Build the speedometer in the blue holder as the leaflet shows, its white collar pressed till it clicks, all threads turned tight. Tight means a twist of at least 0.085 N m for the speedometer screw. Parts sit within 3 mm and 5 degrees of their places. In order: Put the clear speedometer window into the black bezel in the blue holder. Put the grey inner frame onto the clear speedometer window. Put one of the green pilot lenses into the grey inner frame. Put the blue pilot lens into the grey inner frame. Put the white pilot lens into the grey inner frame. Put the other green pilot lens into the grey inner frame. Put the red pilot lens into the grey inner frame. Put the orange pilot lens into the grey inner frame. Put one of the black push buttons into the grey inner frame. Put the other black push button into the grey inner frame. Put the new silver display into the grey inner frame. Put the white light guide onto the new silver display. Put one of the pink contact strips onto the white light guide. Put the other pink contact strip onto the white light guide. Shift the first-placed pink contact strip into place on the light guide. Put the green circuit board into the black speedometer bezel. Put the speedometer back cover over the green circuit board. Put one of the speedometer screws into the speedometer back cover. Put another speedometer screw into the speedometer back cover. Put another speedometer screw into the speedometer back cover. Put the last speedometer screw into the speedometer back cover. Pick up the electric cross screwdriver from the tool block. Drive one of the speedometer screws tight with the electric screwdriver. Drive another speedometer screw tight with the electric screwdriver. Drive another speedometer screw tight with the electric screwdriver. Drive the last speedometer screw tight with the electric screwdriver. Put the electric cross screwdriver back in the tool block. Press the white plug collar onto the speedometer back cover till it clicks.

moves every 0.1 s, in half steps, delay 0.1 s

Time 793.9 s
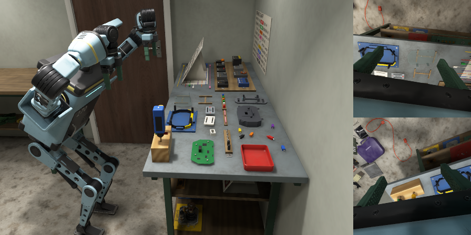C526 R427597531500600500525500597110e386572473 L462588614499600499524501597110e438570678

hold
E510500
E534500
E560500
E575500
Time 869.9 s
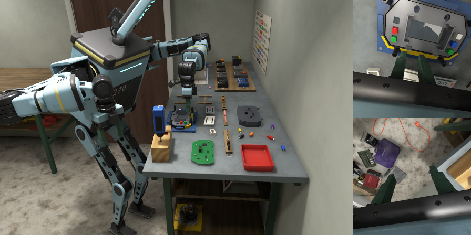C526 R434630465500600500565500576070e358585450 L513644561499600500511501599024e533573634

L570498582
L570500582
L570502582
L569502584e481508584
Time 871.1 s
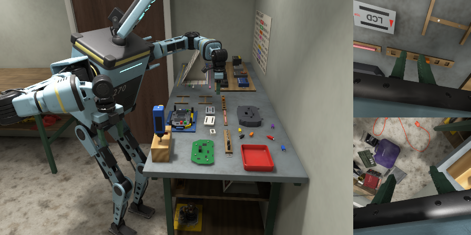C526 R434630465500600500565500576070e358585450 L556644613498600499511501599024e522579680

L548524556502500500500
L528530532
L512522514
hold
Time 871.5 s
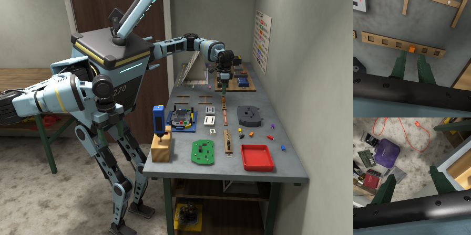C526 R434630465500600500565500576070e358585450 L565649623498600500511500599024e520582684

hold
hold
L500522498
L500544498
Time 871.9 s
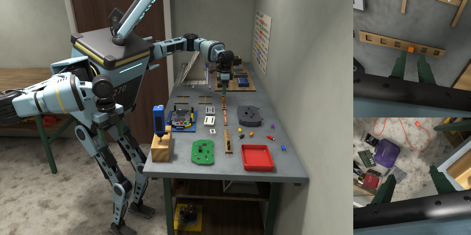C526 R434630465500600500565500576070e358585450 L565650624498600500511500599024e520582684

L500550500
L500542500
L500524498
hold
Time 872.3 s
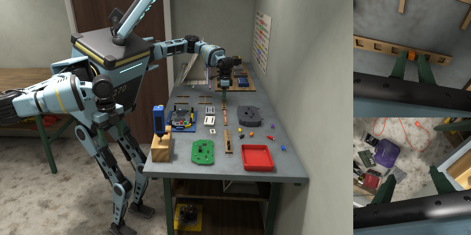C526 R434630465500600500565500576070e358585450 L565660624498600500511500599024e520585683

L500500500498500500500
L500500500498500500476
hold
hold
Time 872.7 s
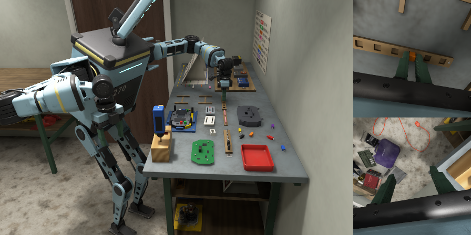C526 R434630465500600500565500576070e358585450 L565660623498600499511501599011e520585683

hold
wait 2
L500474502
L500448502e494480508
L498428500e494472506
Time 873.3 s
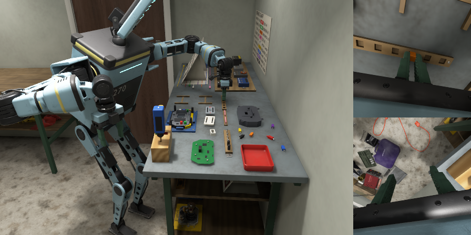C526 R434630464500600500565500576070e358585450 L565658623498600499511501599011e520585683

L492424494
L474438472
L454462448
L438478430
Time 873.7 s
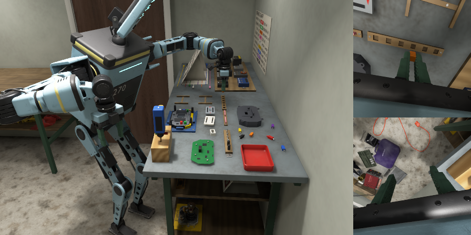C526 R434630465500600500565500576070e358584450 L563643621498600499511501599011e519580684

L432488424
L428496422e522484460
L428500422500500500500e524480454
L428500422
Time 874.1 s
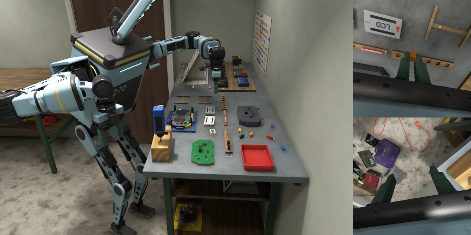C526 R434630465500600500565500576070e358585450 L549640605498600500511501599011e523578677

L428500422
L430500422
L428502424
L428500422e520486424
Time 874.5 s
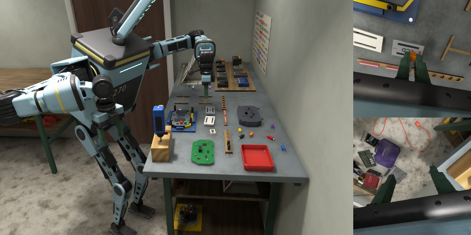C526 R434630465500600500565500576070e358585450 L531640586499600500511500599011e530574660

L428500422e517484416
L430500422e513484414
L430500422e507486406
L428500422
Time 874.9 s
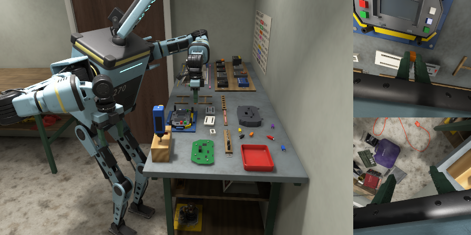C526 R434630464500600500565500576070e358585450 L518640571499600500511500599011e532572646

L428504422
L430510424
L436516428e487506408
L452534448e488512432
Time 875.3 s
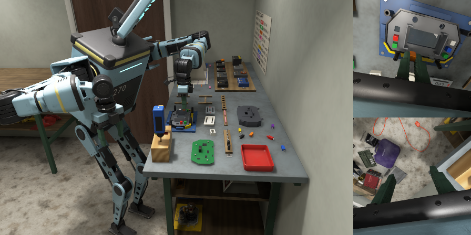C526 R434630465500600500565500576070e358585450 L502641554498600500511500599011e531571624

L472550470e494524458
L488552488e498530476
L498546496e500524488
L500526500
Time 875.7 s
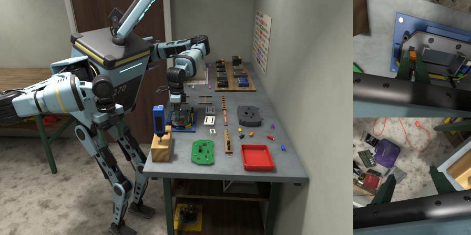C526 R434630465500600500565500576070e358585450 L495651546498600500511500599011e529577612

hold
hold
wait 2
L500502500
L500504500
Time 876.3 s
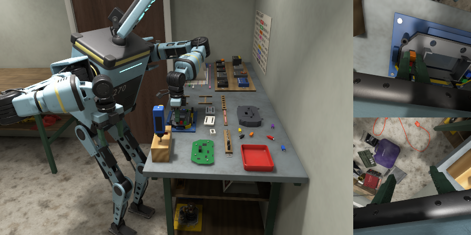C526 R434630465500600500565500576070e358585450 L495653546498600500511500599011e530577612

L500508500
L500510500
L500510500
L500510500
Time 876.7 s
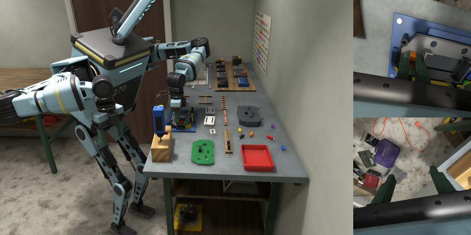C526 R434630465500600500565500576070e358585450 L495655546498600500511500599011e530578612

L500514502
L500510502
hold
hold
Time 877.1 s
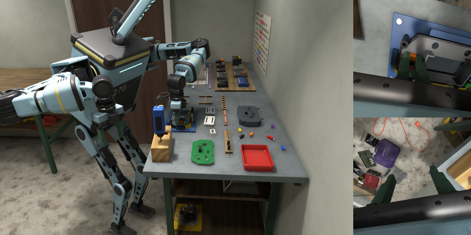C526 R434630464500600500565500576070e358585450 L495657546498600500511500599011e530579612

L500500500
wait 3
L500500500500500500510
L500500500500500500507
hold
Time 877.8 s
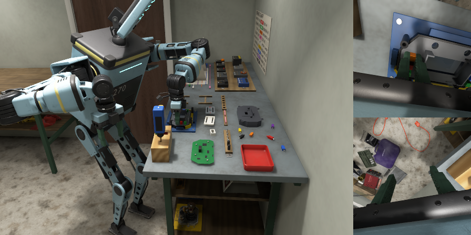C526 R434630465500600500565500576070e358585450 L495657546498600500511500599015e530579612

hold
L500492500
L500472502
L506452502
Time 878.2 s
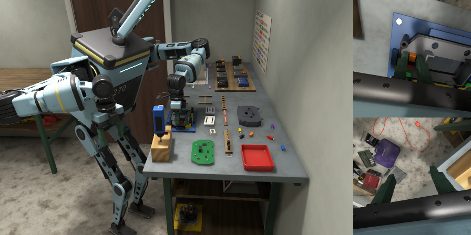C526 R434630464500600500565500576070e358585450 L495656546498600500511500599018e530578612

L522446498500496500500
L544454494500494500500
L574468492500492500500
L594482491500490500505
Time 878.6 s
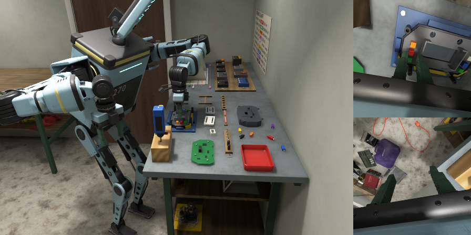C526 R434630465500600500565500576070e358585450 L500646546498600500509500600018e530574615

L602492489500488500500e504500516
L602498487500490498500
L602498487500490498500
L604500489500490500500
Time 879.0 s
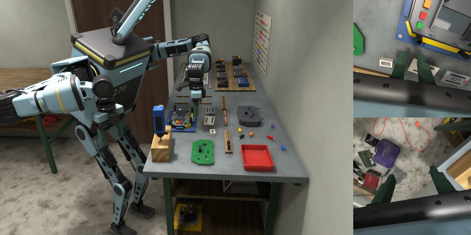C526 R434630465500600500565500576070e358585450 L524643543499600500500500600023e531575619

L604500489500488498500
L602500489500488498500
L602500487500490498500
L600500487500490498500
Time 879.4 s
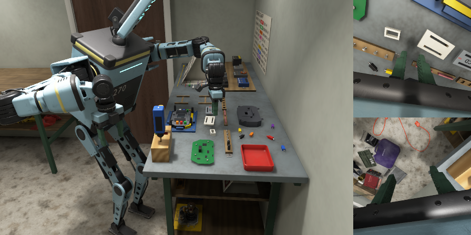C526 R434630465500600500565500576070e358585450 L543643541499600500492500600023e531577616

L594500487500490498500
L586502489500492498500
L568500490500494498500
L546500492500494498500
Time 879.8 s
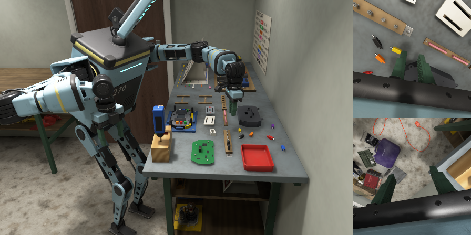C526 R434630465500600500565500576070e358585450 L566644538499600500485500599023e527583603

L522500494
L506500498
hold
hold
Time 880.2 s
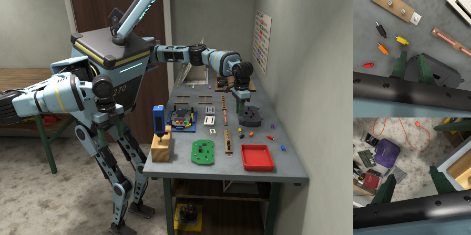C526 R434630464500600500565500576070e358585450 L570643538500600500483500599023e525583600

hold
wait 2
L500500498
hold
hold
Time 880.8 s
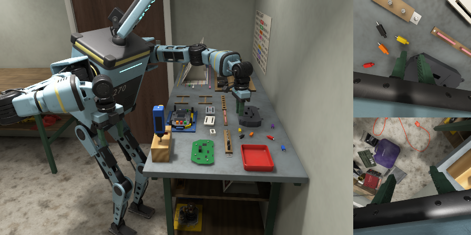C526 R434630465500600500565500576070e358585450 L570643538500600500483500599023e525583600

hold
B500500498
B500500488
B499500471
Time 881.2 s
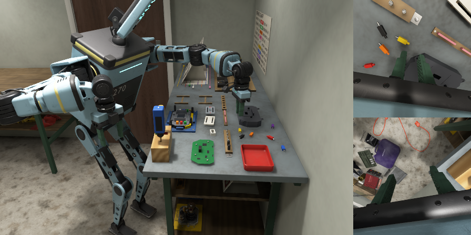C526 R433630464500600500565500576070e358585450 L570643537500600500483500599023e525583600

B499501454
B499501443
B499501439
B499501442
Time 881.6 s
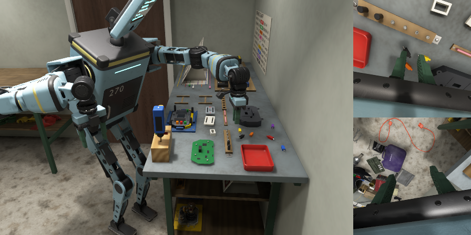C526 R415630462500600500575500566070e341585457 L560643514500600500498500600023e525583586

B499500453
B500500470
B500500488
hold
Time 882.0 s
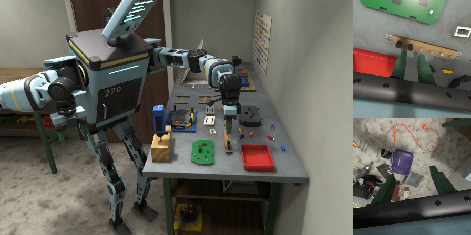C526 R398630462500600500583500556070e322585468 L549643496500600500510500599023e523583568

hold
hold
hold
L500518500
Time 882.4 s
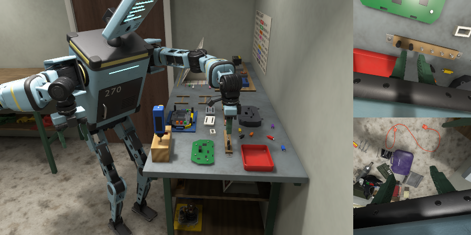C526 R399630462500600500583500556070e322585468 L550643496500600500510500600023e523583569

L500536500501502502500
L500550500
L499554498500502500500
L499550498500502500500
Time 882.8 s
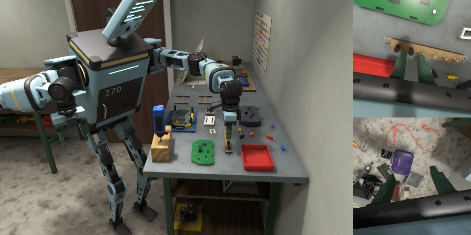C526 R399630462500600500583500556070e322585468 L550653496499600500511500599023e522589568

L502536499
L502518499
hold
hold
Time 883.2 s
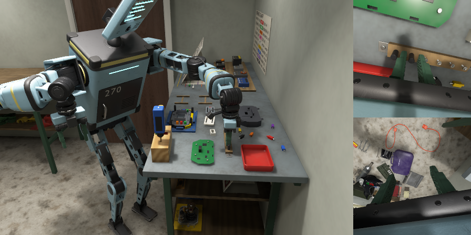C526 R399630462500600500583500556070e322585468 L550658496499600500511500599023e521592567

L500500500500500500477
hold
hold
hold
hold
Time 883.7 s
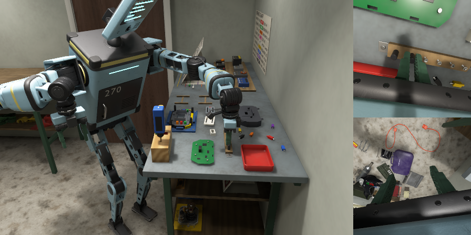C526 R399630462500600500583500556070e322585468 L550658496499600500511500599011e521592567

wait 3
L501500502
hold
hold
L501474502
L501446502
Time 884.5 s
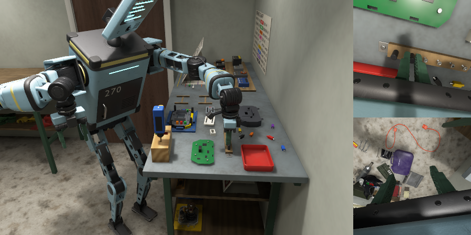C526 R399630462500600500583500556070e322585468 L550656496499600500511500599011e522591567

L497426505
L490426511
L475446523
L460470538
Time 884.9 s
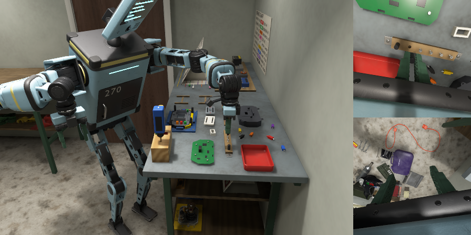C526 R399630462500600500583500556070e322585468 L549643498499600500511500599011e525584570

L451484548
L439488560
L428494569e536476573
L423498575e530476573
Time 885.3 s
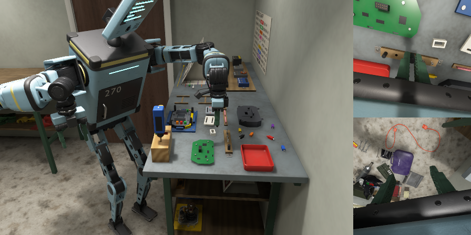C526 R399630462500600500583500556070e322585468 L535639511500600500511501599011e536577588

L421500577
L421502577
L419504576
L421500575
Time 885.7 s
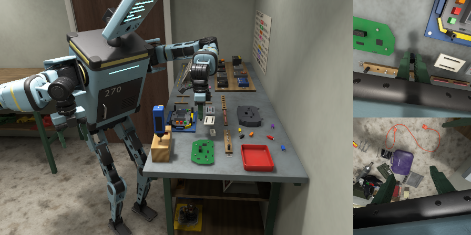C526 R399630462500600500583500556070e322585468 L520639526499600500511500599011e539574598

L421500575501500502500e510490543
L421502577e506486536
L421504577
L421510575
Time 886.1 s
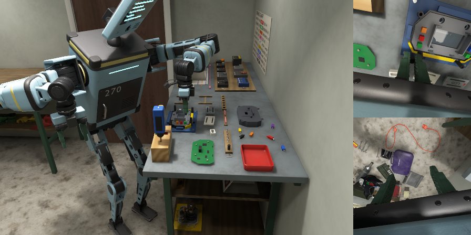C526 R399630462500600500583500556070e322585468 L501639544499600500511501599011e542572609

L424518570
L442534553
L464548535501500502500e503520495
L483552515e505522495
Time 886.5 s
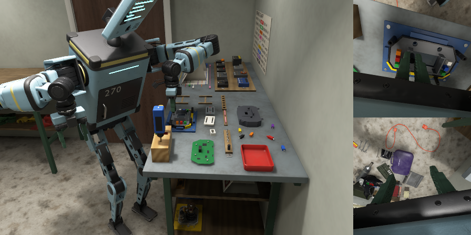C526 R399630462500600500583500556070e322585468 L489644556498600500511500599011e542574610

L495546503
L500528500
hold
hold
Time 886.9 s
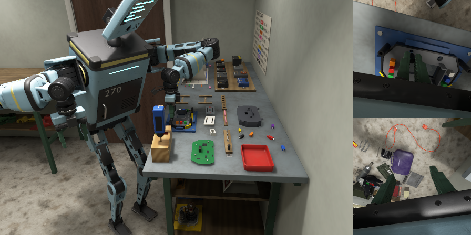C526 R399630462500600500583500556070e322585468 L488652557498600500511500599011e543578609

hold
L500500500
hold
L500504500500498500500
L500508500
L500510500
L500512500
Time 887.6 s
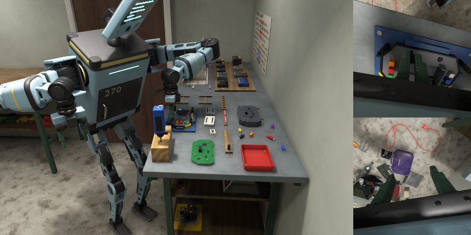C526 R399630462500600500583500556070e322585468 L488653557498600500510500599011e543579609

L500512500
L500512500
L500510500
L502514501
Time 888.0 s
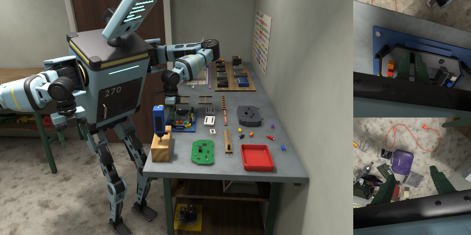C526 R399630462500600500583500556070e322585468 L488655557498600500511501599011e543580608

L502510501
L500500500500500500500
L500494500
hold
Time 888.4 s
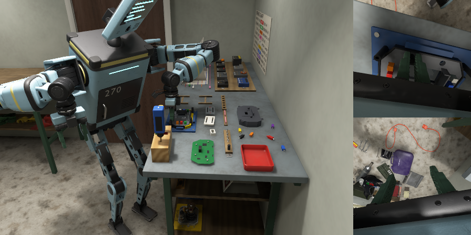C526 R399630462500600500583500556070e322585468 L488656557498600500511501599011e543581608

hold
L500500500
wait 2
L501502502
L501504502
L501506502
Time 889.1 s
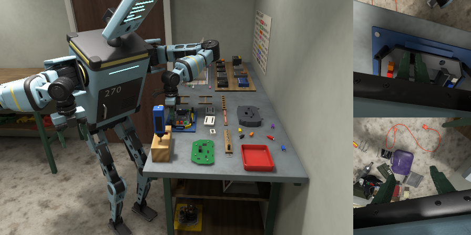C526 R399630462500600500583500556070e322585468 L488656557498600499511501599011e543581608

L501508502502500499500
hold
hold
L500500500500500500500
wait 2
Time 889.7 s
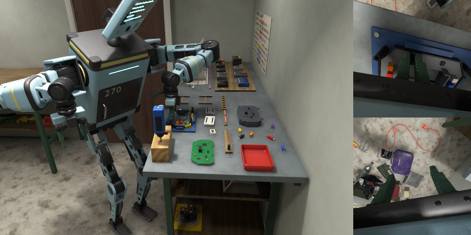C526 R399630462500600500583500556070e322585468 L488657557498600500511500599011e543581608

hold
L500500500500500500510
hold
hold
hold
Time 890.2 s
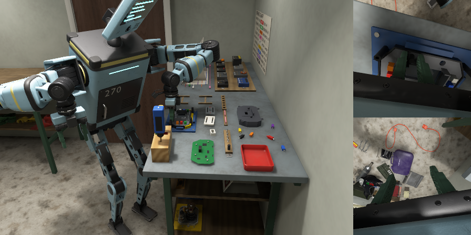C526 R399630462500600500583500556070e322585468 L488657557498600500511500599021e543581608

L500496500
L501474502
L506454498
L522446490500498500500
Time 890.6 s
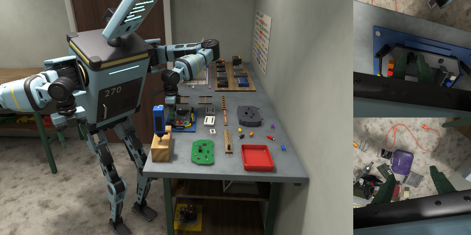C526 R399630462500600500583500556070e322585468 L488653557498600500511501599021e543580609

L544452478502496499503
L571466464502496499500
L591482453500496500500e500492516
L598494449500494500500e500496506
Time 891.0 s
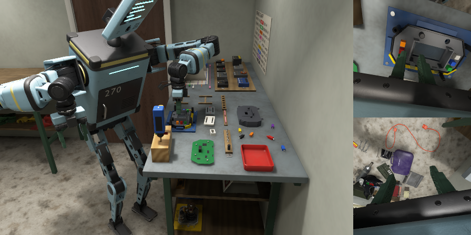C526 R399630462500600500583500556070e322585468 L499644551498600500508500600024e543575613

L600498448499494498500
L600500448499496498500
L598500449500496500500
L598500449500494500500
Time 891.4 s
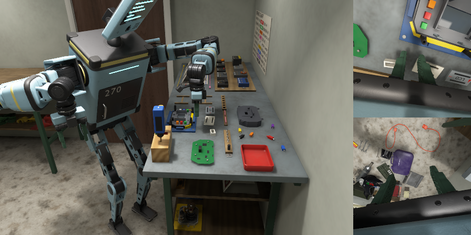C526 R399630462500600500583500556070e322585468 L521644540498600500504500600024e543576613

L600500448499494498500e495504466
L598500447499494498500e492504455
L598500447499494498500e489506451
L598500449499494498500
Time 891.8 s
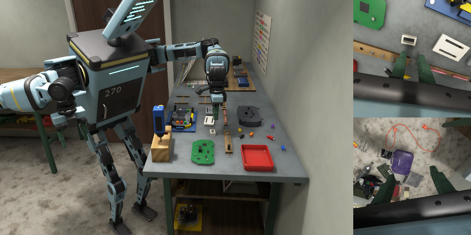C526 R399630462500600500583500556070e322585468 L543643528498600500500500600024e542578606

L591502453499496498500
L570502460499496498500
L549502472
L523502486
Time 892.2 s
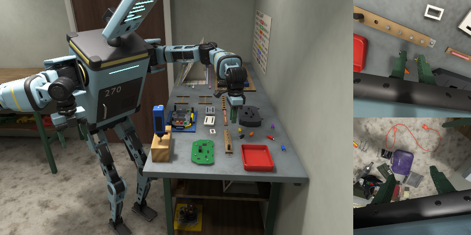C526 R399630462500600500583500556070e322585468 L560644519498600500496500600024e538580594

L507500496
hold
hold
hold
hold
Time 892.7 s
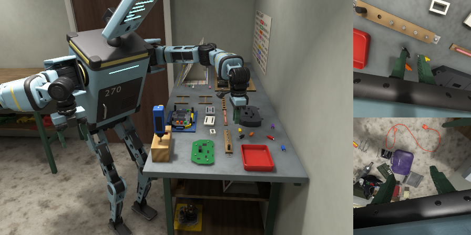C526 R399630462500600500583500556070e322585468 L562644518499600500496500600024e537581591

L499500498
hold
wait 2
B502499494
B505496479
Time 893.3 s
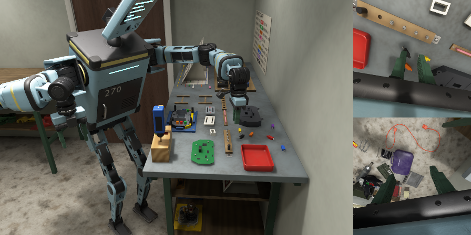C526 R399630462500600500583500556070e322585468 L562644518499600500496500600024e537581591

B509492461
B511489452
B511490455
B508493469
